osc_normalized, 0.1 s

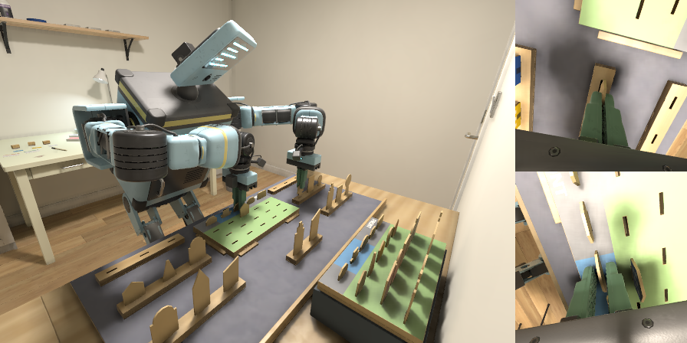R 370 10 46, 0 0 -100, 100 1 0, 14. L 464 232 76, 0 0 -100, -100 -2 0, 2. Base. Camera 885 -500 444, -61 71 -36, 75 66 3

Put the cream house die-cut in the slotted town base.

[0.000, 0.001, 0.032, 0.000, 0.000, 0.000, 0.75, -0.005, -0.074, 0.068, 0.000, 0.000, 0.000, 1.00, 0.000, 0.000, 0.000]
